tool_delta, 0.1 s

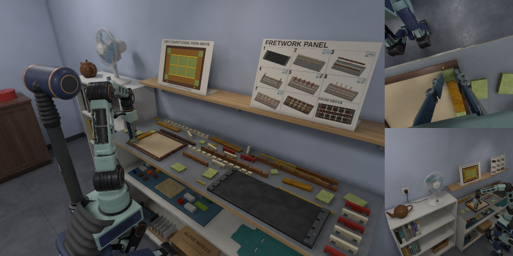R -394 665 1272, 0 100 0, -73 0 68, 33. Base. Camera 694, -2 43 90, 100 4 0

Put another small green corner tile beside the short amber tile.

R499502501500500500490 B500500500
